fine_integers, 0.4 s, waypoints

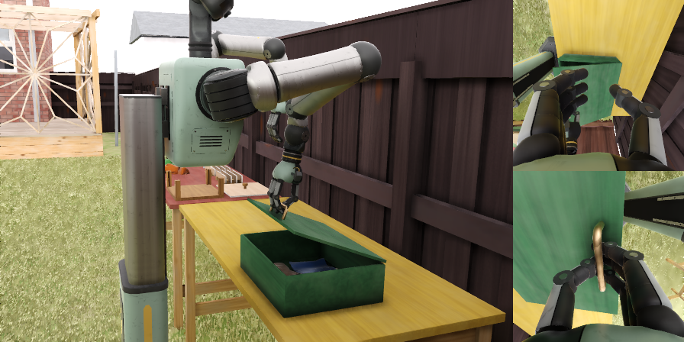R 310 26 258, -20 0 -98, -98 0 20, 0, tips 0 -2 143, 23 -1 144, 0 10 147, -23 -2 144. L 420 275 449, 6 0 -100, 100 0 6, 32, tips 0 26 145, 23 -24 147, 0 -24 146, -23 -24 146. Base. Camera -236 -1306 634, 32 93 -18, 94 -33 1
30962,2591,25810,21086,-21177,-2151,0,0,-208,14322,2303,-88,14378,0,988,14729,-2303,-169,14374,41992,27493,44941,21891,21945,603,3235,0,2595,14488,2303,-2409,14669,0,-2410,14642,-2303,-2407,14609,0,0,0

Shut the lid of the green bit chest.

29014,2624,22147,21291,-21342,-1824,56,0,1480,13359,2303,-337,14258,0,-406,14100,-2303,-485,14244,41855,29182,44115,21941,21996,424,3197,0,2586,14496,2303,-2436,14639,0,-2396,14626,-2303,-2396,14615,1,7,1
